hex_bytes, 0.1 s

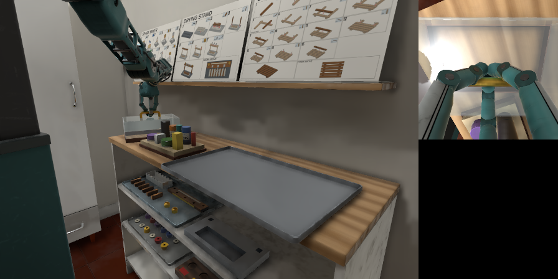R -298 166 1168, -10 97 24, 98 13 -12, 2, tips 0 -9 154, 7 4 153, -10 6 153. Camera 287, 0 25 97, 100 1 0

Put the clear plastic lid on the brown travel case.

8118017BC7E87FB819FFF80083D7D47A87D27C78417D57CA
